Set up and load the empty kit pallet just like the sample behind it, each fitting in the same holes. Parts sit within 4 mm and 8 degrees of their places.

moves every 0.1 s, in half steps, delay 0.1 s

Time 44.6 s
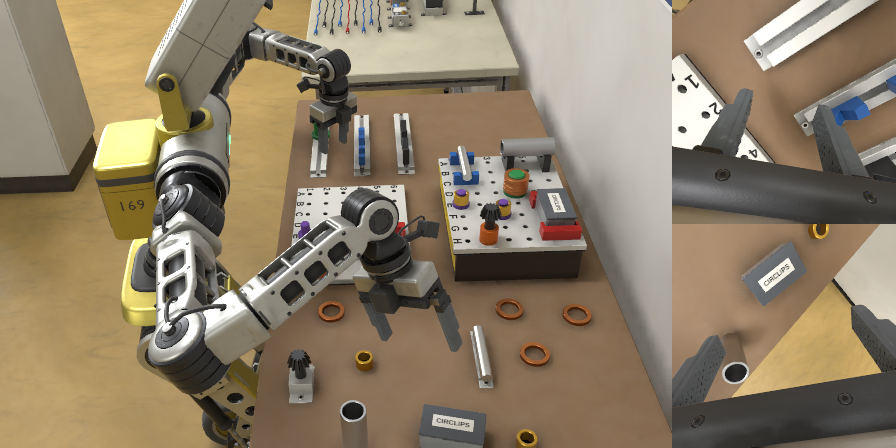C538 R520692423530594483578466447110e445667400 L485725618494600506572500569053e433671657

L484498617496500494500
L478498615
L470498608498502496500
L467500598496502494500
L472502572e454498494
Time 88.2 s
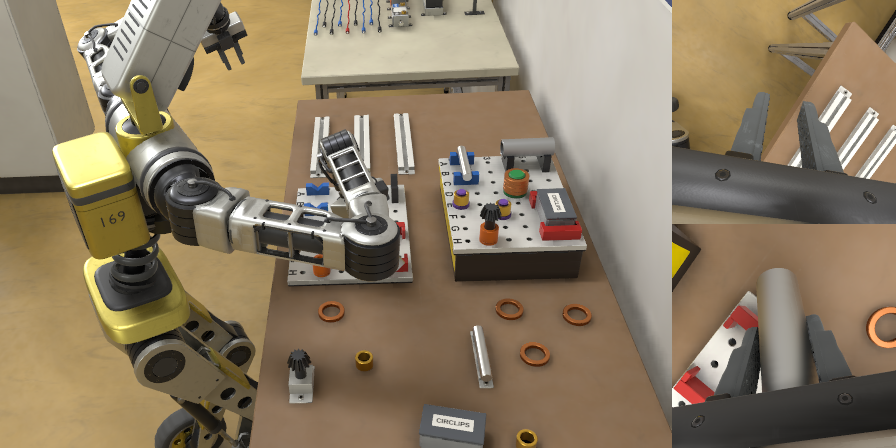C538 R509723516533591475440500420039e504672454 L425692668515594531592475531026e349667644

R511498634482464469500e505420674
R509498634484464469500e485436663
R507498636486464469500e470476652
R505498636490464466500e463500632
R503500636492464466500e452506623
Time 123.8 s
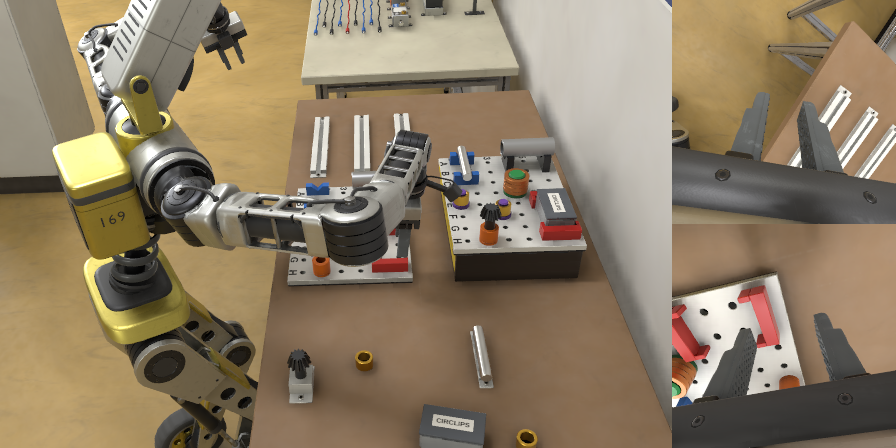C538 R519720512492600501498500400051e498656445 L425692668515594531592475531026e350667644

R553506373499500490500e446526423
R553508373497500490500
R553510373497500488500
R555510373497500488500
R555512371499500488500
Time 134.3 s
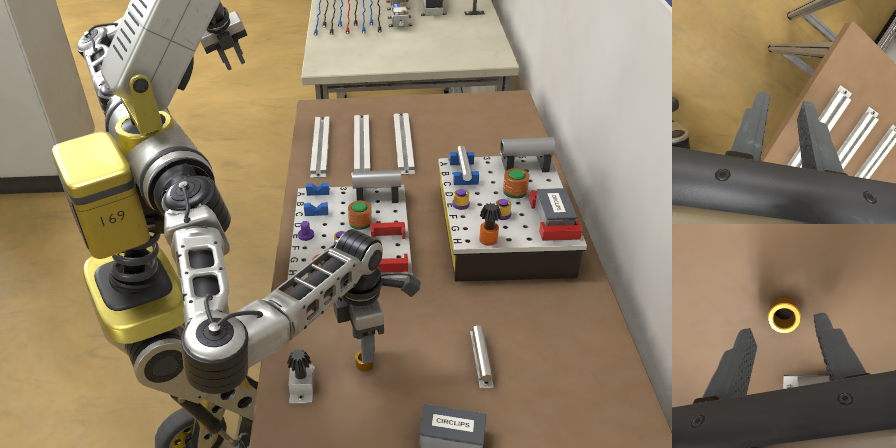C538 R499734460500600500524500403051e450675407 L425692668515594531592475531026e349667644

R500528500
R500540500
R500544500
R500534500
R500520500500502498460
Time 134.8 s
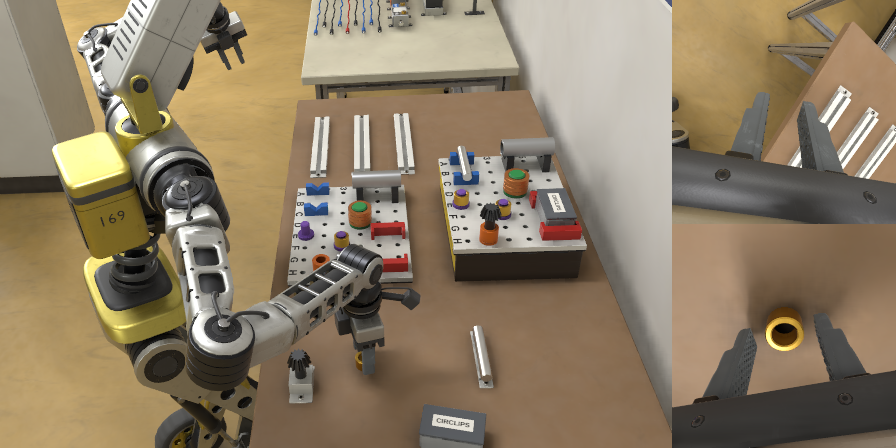C538 R499743460500600500524500403051e452674407 L425692668515594531592475531026e349667644

R500508500500500498460
R500502500500500500460
R500500500500500500490
R500498500500500500490
R502484504500500500490
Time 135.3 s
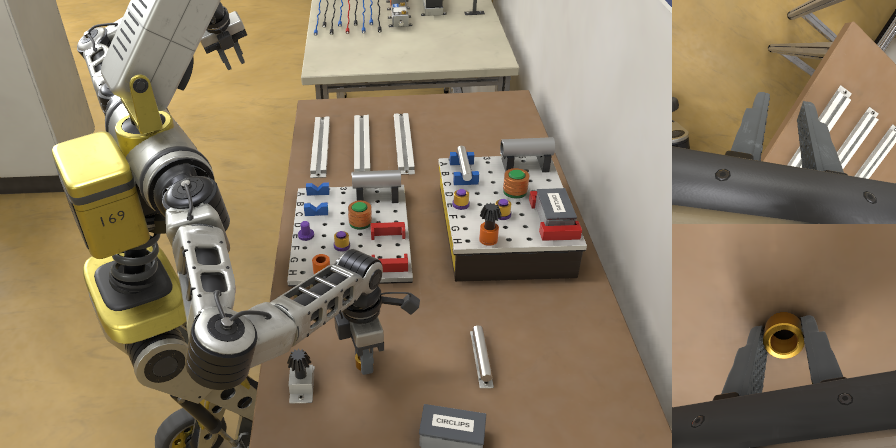C538 R499745460500600500523500403031e452674407 L425692668515594531592475531026e349667644

R503468514
R507456550
R511450590
R510454620
R505464632
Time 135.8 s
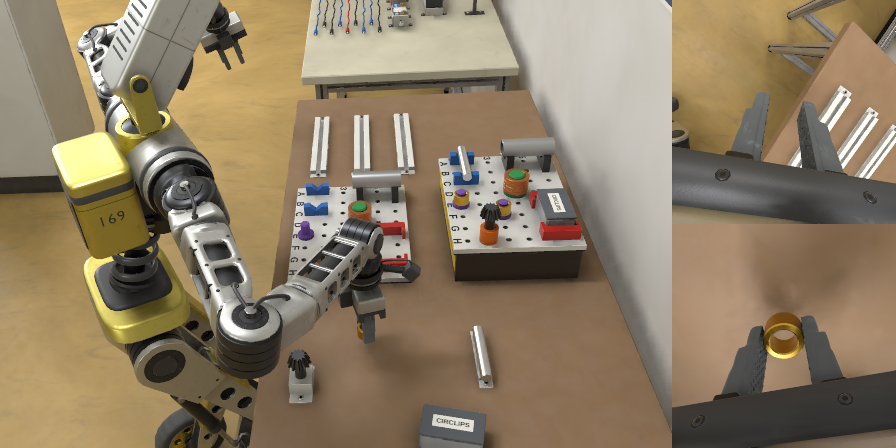C538 R500735473500600500523500403031e461672410 L425692668515594531592475531026e349667644

R495472634
R487478633e611464598
R477484627e598462609
R469486624e582466612
R458490618
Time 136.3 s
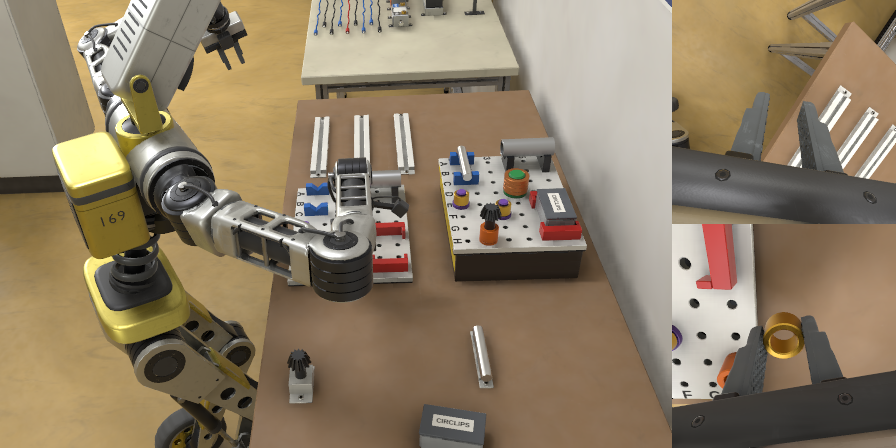C538 R498729505500600499523499403031e493664434 L425692668515594531592475531026e349667644

R450492615
R440494609
R431498604
R425500598e517490627
R422504586e505494622
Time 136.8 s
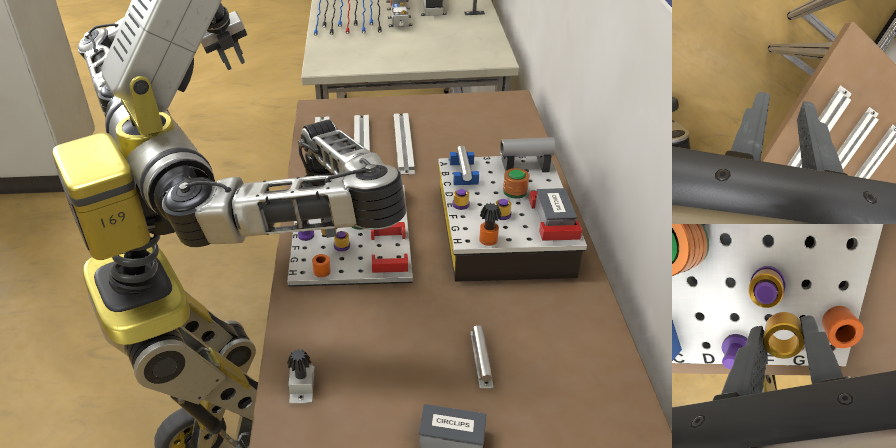C538 R481727538500600499523499403031e507659469 L425692668515594531592475531026e350668645

R439510561e499502588
R462512536e497504552
R483508517
hold
R500500500
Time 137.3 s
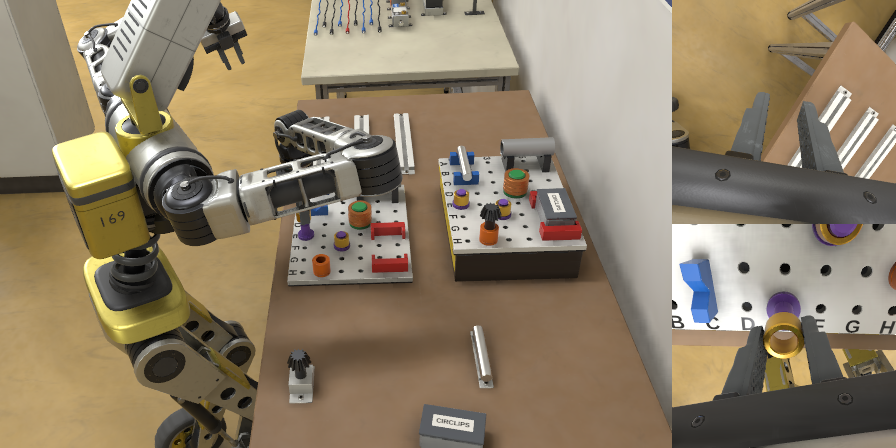C538 R469729550500600500523500403031e506659490 L425692668515594531592475531026e349667644

hold
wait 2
R500510500
R500520500
R500526500
R500526500
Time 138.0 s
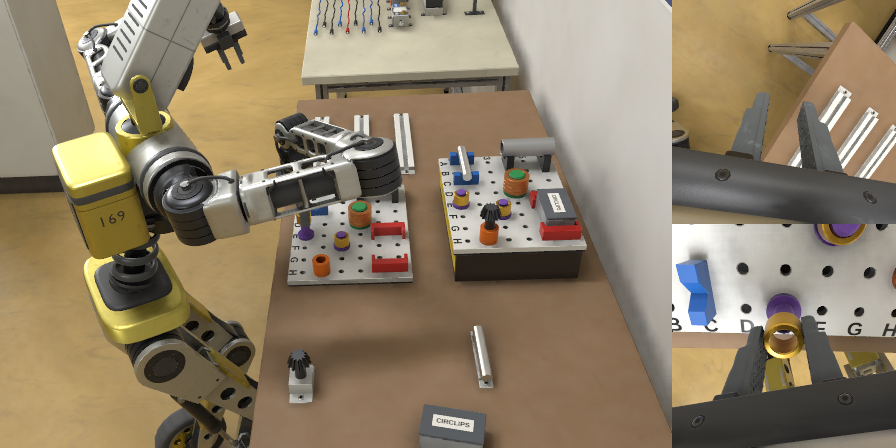C538 R469731550500600500523500403031e507660490 L425692668515594531592475531026e349667644

R500528500
R500526500
R500520500
R500514498
hold
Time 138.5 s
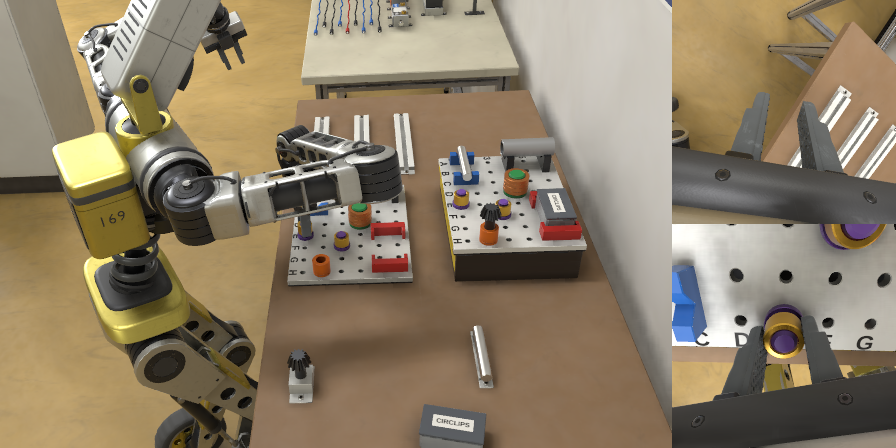C538 R469738550500600500523500403031e507664491 L425692668515594531592475531026e349667644

R500502500
hold
hold
R500502500500500500511
hold
hold
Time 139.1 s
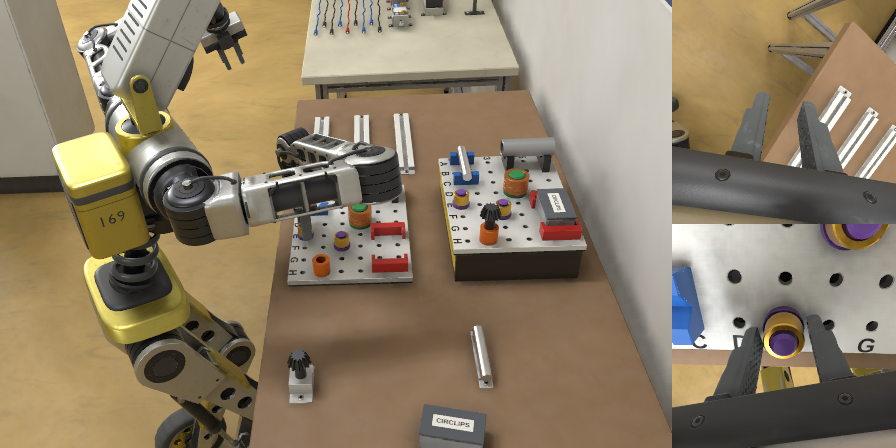C538 R469739550500600500523500403042e507665491 L425692668515594531592475531026e349667644

hold
R500492500
R500478500
R500462500
R500450500
R511456489500496500500
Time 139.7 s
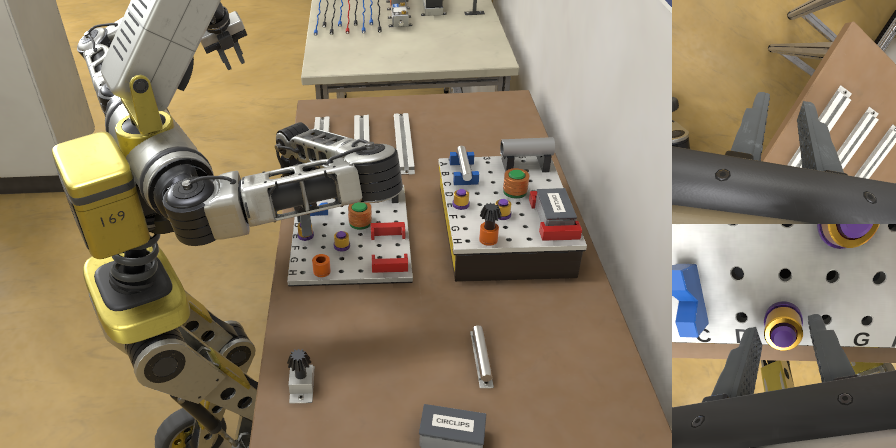C538 R469734550500600500523500403042e507662491 L425692668515594531592475531026e349667644

R528476468500488500500
R549494445500476500500
R570500424500468500500e498498392
R581502410500462500500e487498375
R585502405500460500500
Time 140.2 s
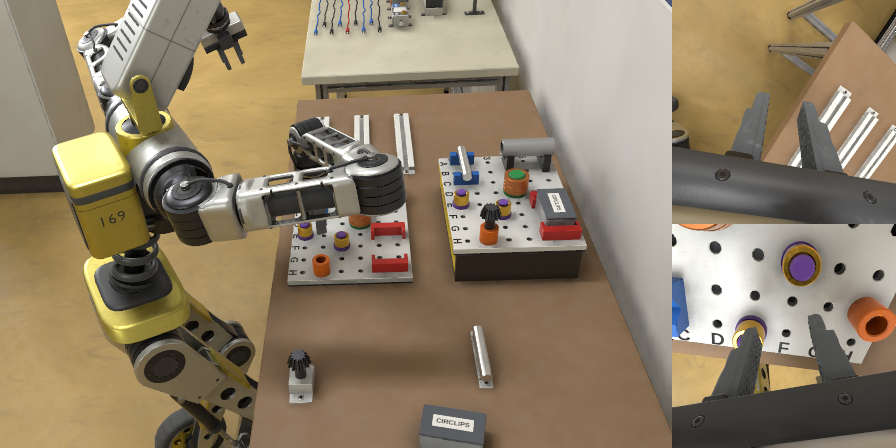C538 R480728539500600500538500408042e507659474 L425692668515594531592475531026e349667644

R585504403498460500500
R587502403498460500500
R589502403500458500500
R587504405500458498500
R587504403498458498500
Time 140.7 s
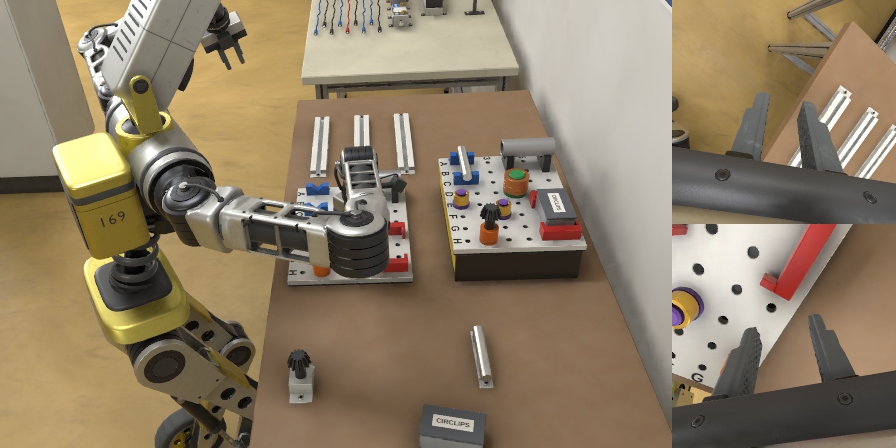C538 R503729513500600501569501428042e498663442 L425692668515594531592475531026e350667644

R587504405498458500500
R587504405500458500500e464504458
R587504403500458500500
R587504405500458498500
R587506405498460498500
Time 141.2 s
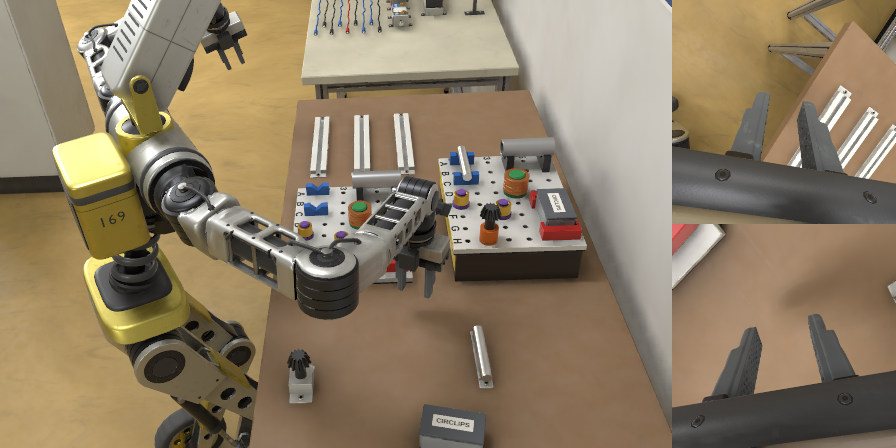C538 R527730487499600501591501459042e487666427 L425692668515594531592475531026e350667644

R585506407498460498500
R579506412500462500500
R566506428500468500500
R547506451498478498500
R527504477498486498500
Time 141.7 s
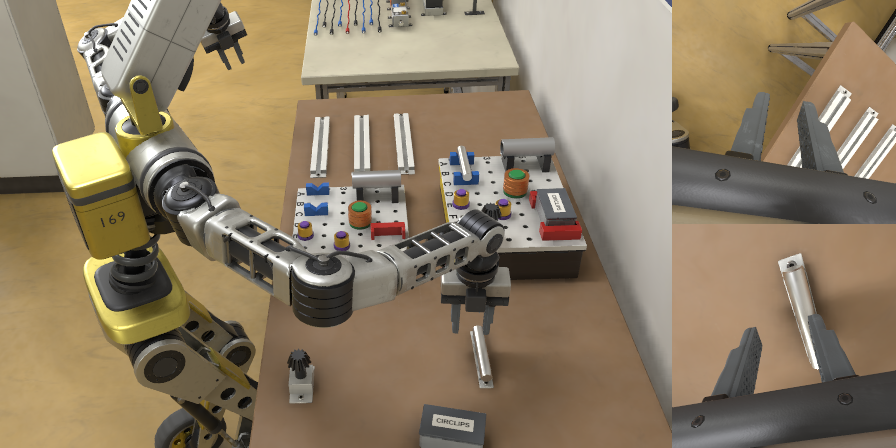C538 R548732463499600501600501492042e487667427 L425692668515594531592475531026e350667644

R512502493
hold
hold
hold
R500512500
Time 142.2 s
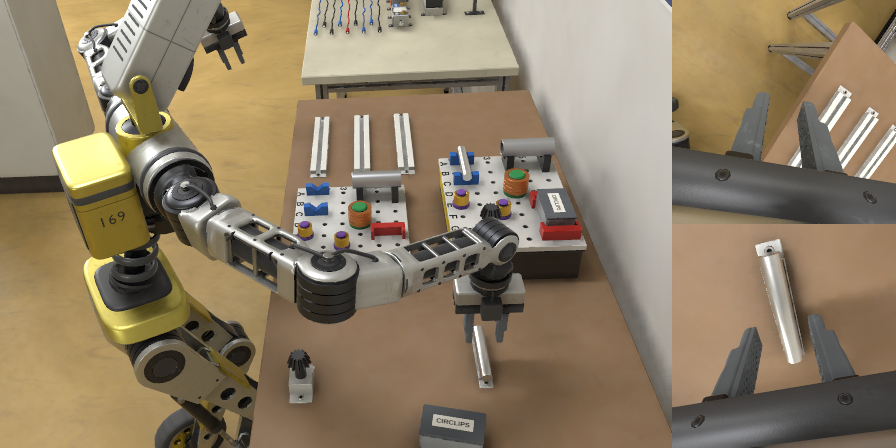C538 R551732460500600500600500498042e488667428 L425692668515594531592475531026e350667644

R500526498
R500540498
R500546498e502502508
R498538500
R500520500502500500460
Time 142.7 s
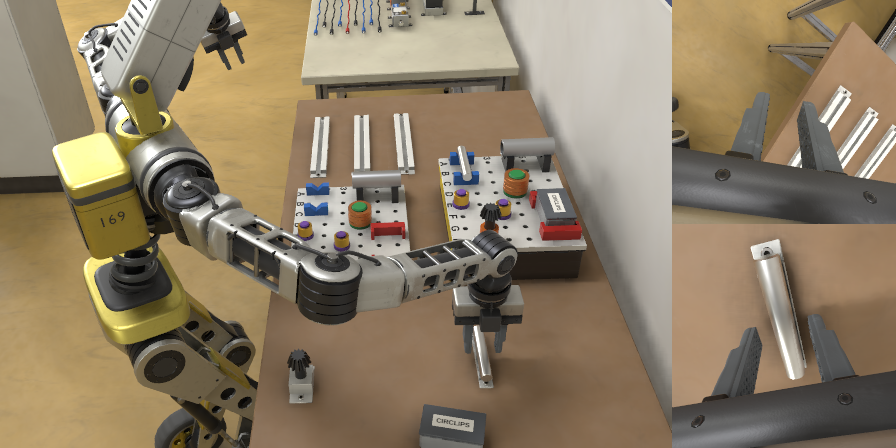C538 R551740460500600500600500498042e489668429 L425692668515594531592475531026e350667644

R500510500500500500460
R500502500500500500467
hold
R500498500
R498484502
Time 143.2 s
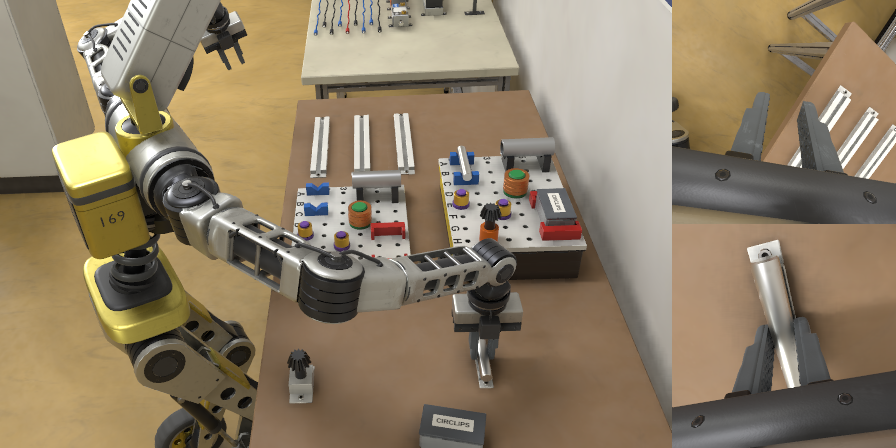C538 R551743460500600500600500498019e489669429 L425692668515594531592475531026e349667644

R494466508
R482446531
R465436558
R448444585
R435458602
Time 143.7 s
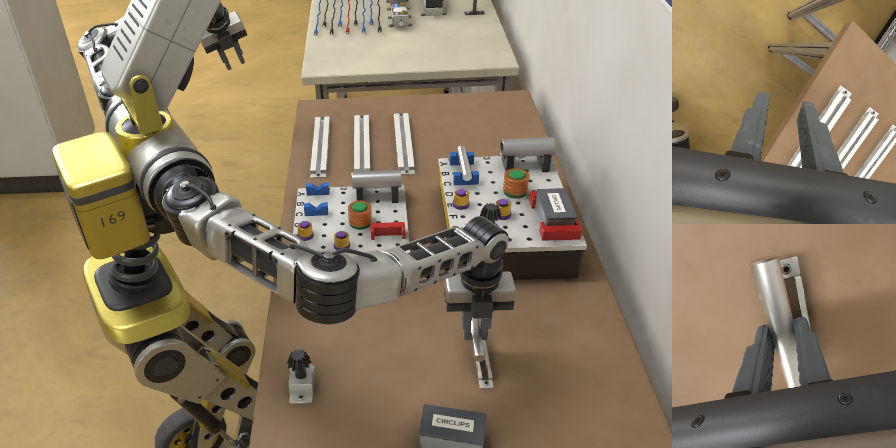C538 R547733466500600500600500498019e487667428 L425692668515594531592475531026e349667644

R430470610500500500500
R430478614e526484531
R428484614e532482540
R428488616e537480550
R428492614e541482564
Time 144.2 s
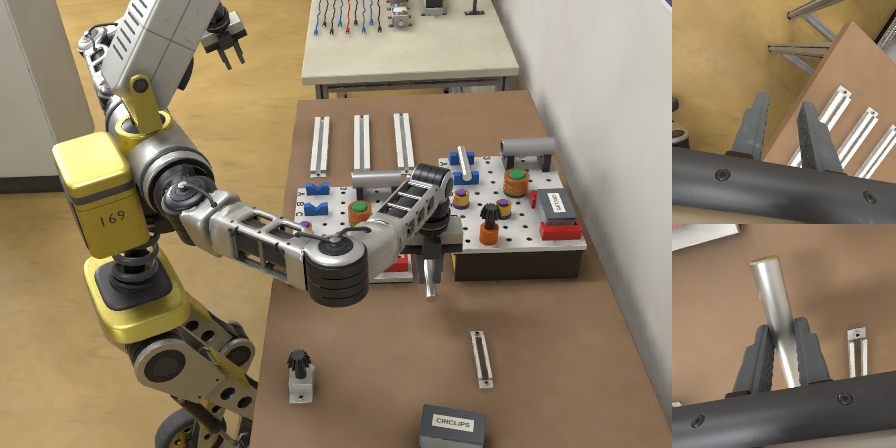C538 R529725495500600500600500498019e492663433 L425692668515594531592475531026e349667644

R428494614e542482572
R428496614e543486588
R430498614e539488598
R428500614e534490606
R428502614e526492611
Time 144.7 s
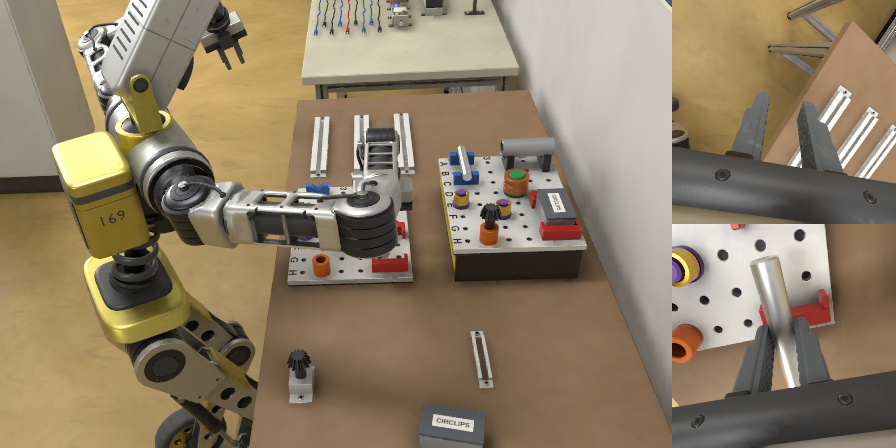C538 R509724526500600499600500498019e503659455 L425692668515594531592475531026e349667644

R428502614e516492619
R430506614e507496624
R430508614e497500622
R430508612e485506625
R432512608e474512622
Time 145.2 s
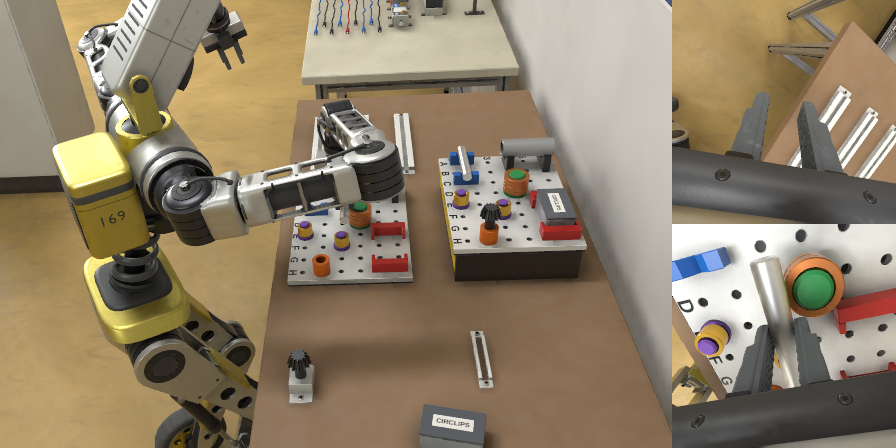C538 R490726557500600499600500498019e507658488 L425692668515594531592475531026e350667644

R437514599e468512608
R454514575
R472512546
R491508521
R498502506
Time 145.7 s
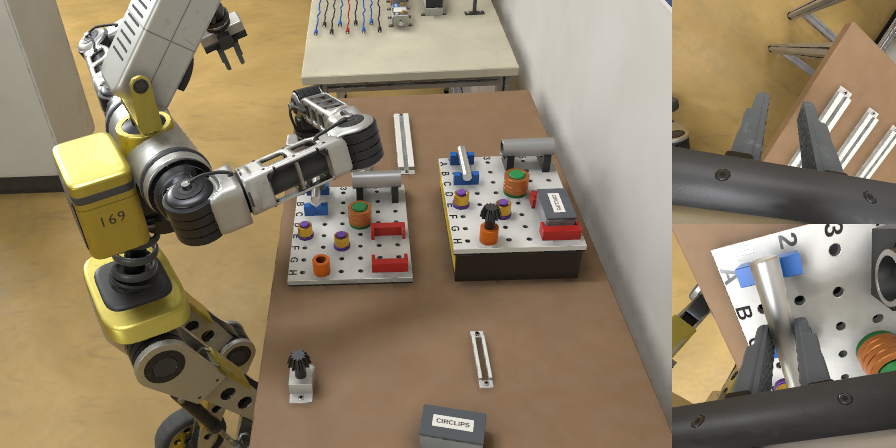C538 R475730579500600500600500498019e500661513 L424692668515594531592475531026e350668644

hold
hold
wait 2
R502498498
hold
R502498500
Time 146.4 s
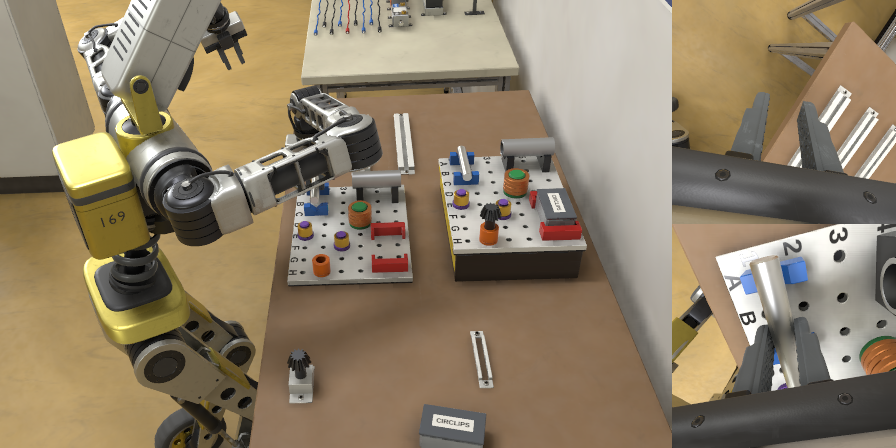C538 R475730579500600500600500498019e499661513 L425692668515594531592475531026e350667644

hold
hold
R500506498
R500514498
R500520498
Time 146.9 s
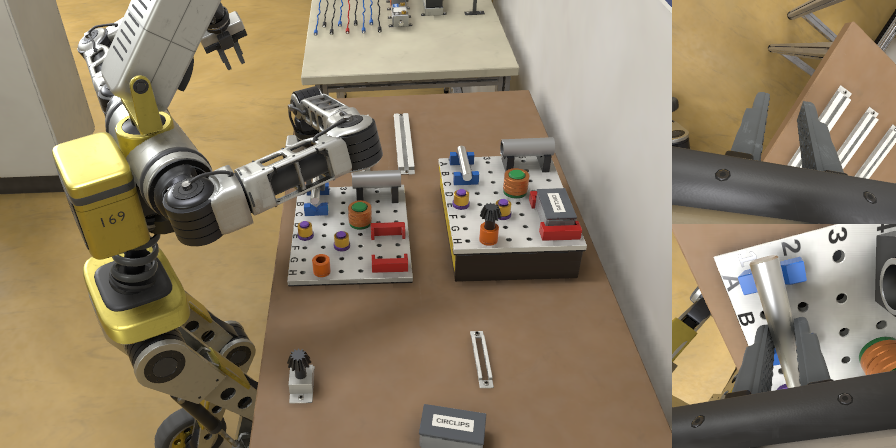C538 R475732579500600500600500498019e499662513 L425692668515594531592475531026e350667644

R500520500
R500518500
R500512500
R500506500
hold
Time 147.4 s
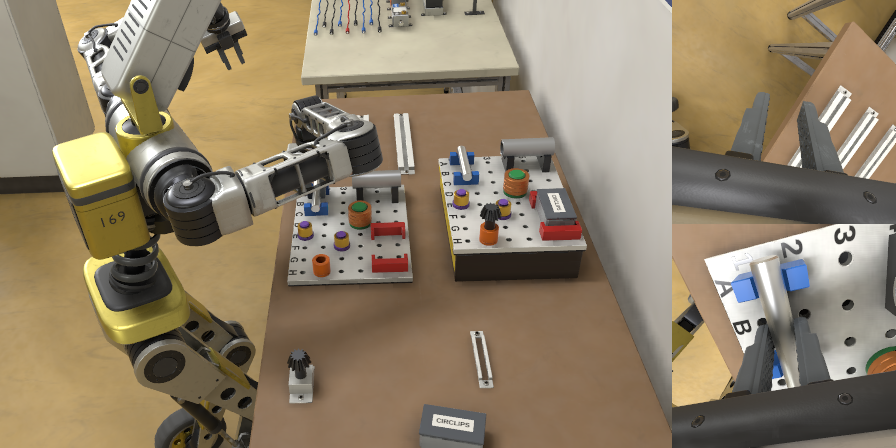C538 R475736579500600500600500498019e499664513 L425692668515594531592475531026e350667644

hold
R500502500500500500511
hold
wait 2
R500492500
R500476500
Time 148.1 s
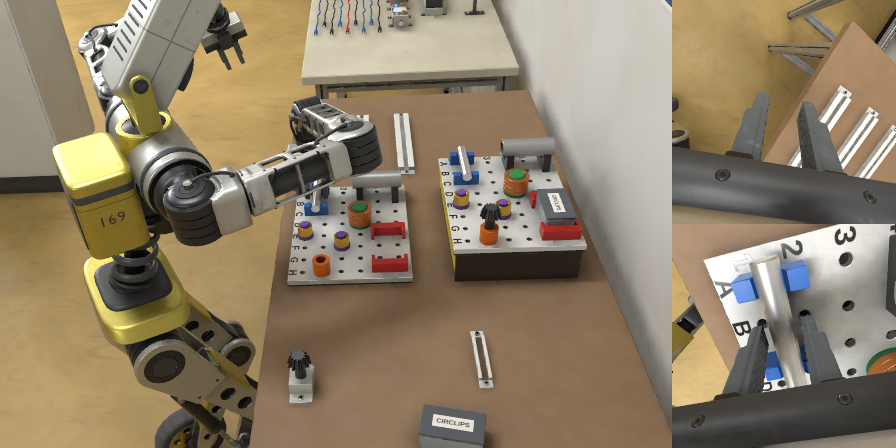C538 R475736579500600500600500498030e499665513 L425692668515594531592475531026e350667644

R502454496
R503432490
R510422471500502500500
R521424441
R531436410500504500540
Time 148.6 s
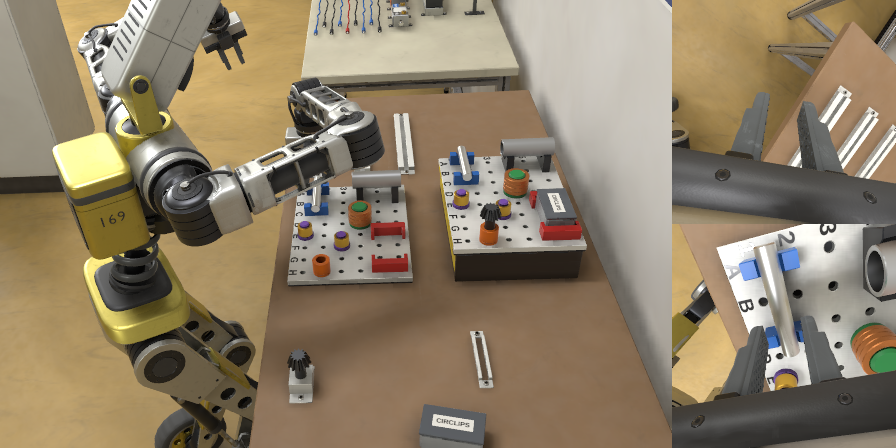C538 R477723577500600500600500497030e501657509 L424692668515594531592475531026e350667644

R540454390498504500540
R544470379498504500540
R543482376498504500540e509494365
R543490374498506502500e497500360
R543496374498506502500e485510361
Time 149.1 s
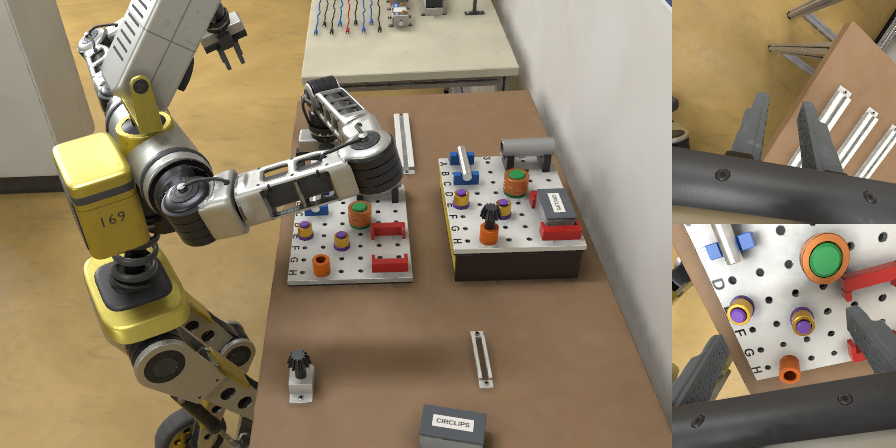C538 R487711548501600501600499494110e506652478 L425692668515594531592475531026e349667644

R545500373498504500500e471516363
R545504373498504500500
R545508373498506500500
R545510371498506500500
R545512371498504500500
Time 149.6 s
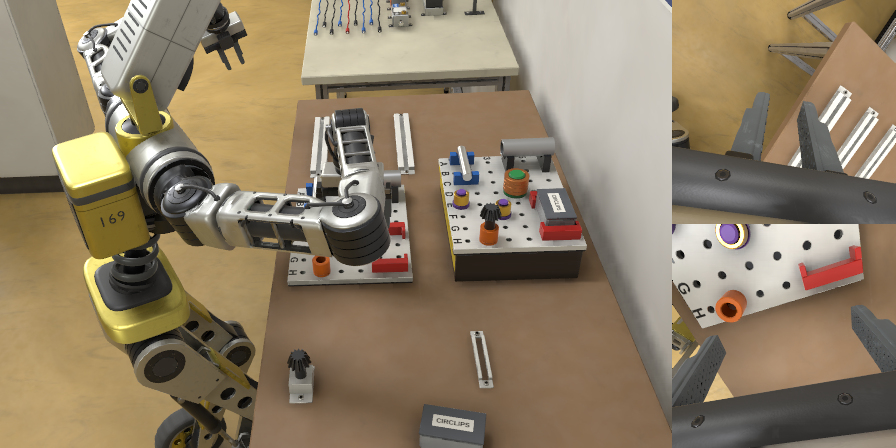C538 R499711514500600501599500489110e497657442 L425692668515594531592475531026e349667644

R545514373498504500500
R545514373498506500500
R545516373498506500500
R545520373498506500500
R545520373
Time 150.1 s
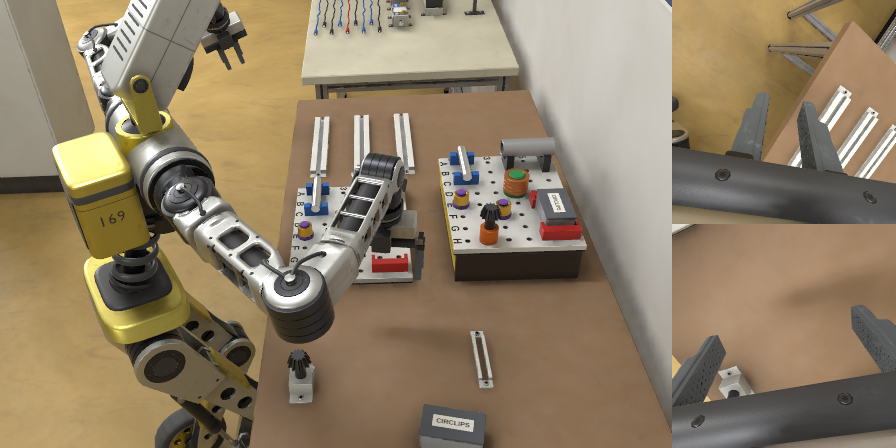C538 R511714481500600501599500484110e476668418 L425692668515594531592475531026e349667644

R545522371498504500500
R545522373498506500500e451520479
R545526373498506500500e463522486
R545526373498504498500
R544528377498504498500
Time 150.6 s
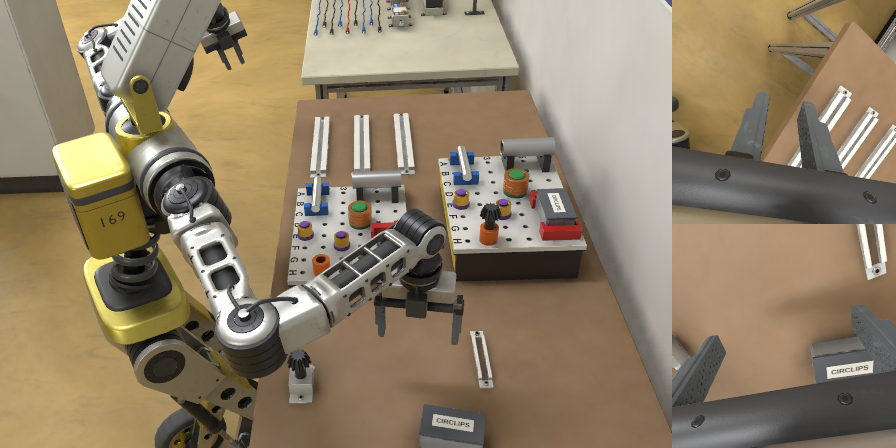C538 R523720448500600501598500480110e462673410 L425692668515594531592475531026e349667644

R542530382498506500500
R535528402
R524526433
R514518463498502498500
R505508486
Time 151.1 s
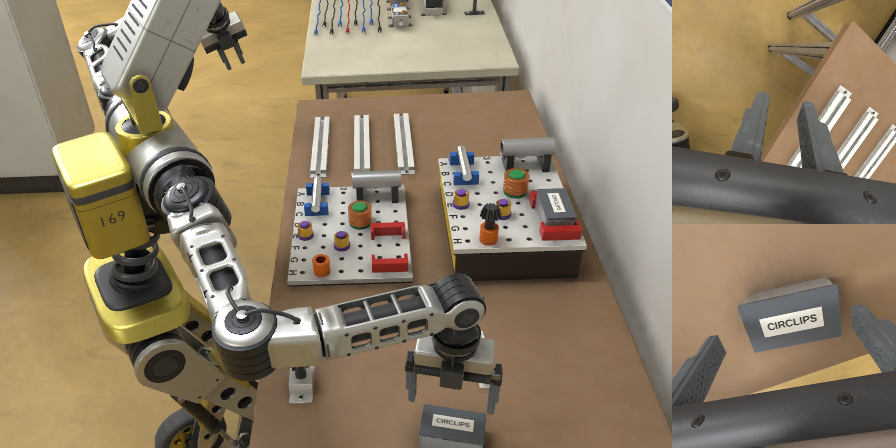C538 R532727421500600501597501477110e461673410 L425692668515594531592475531026e349667644

R502502496
hold
hold
R498512500
R498526500
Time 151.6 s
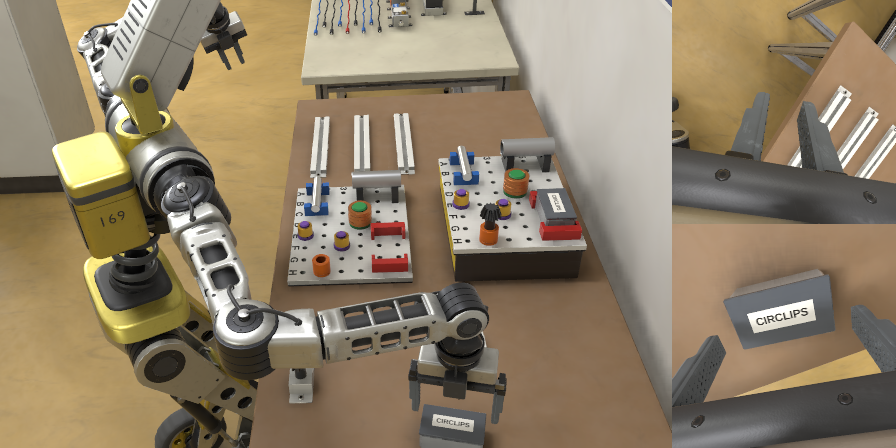C538 R533728419500600500597500476110e461673410 L425692668515594531592475531026e349667644

R498540500
R500546500500498500500
R500538500
R500522500500500500460
R500508500500500500460
